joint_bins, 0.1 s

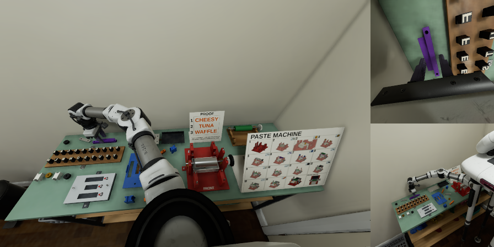R joints -19 89 -105 49 -81 78 157, 737 464 39, 1 0 -100, -100 0 -1, 33. Torso joints 664. Base. Camera 250 -6 655, 68 -5 -73, -8 -100 0

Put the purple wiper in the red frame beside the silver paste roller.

127 126 127 127 127 126 128 60 128 128 128 128
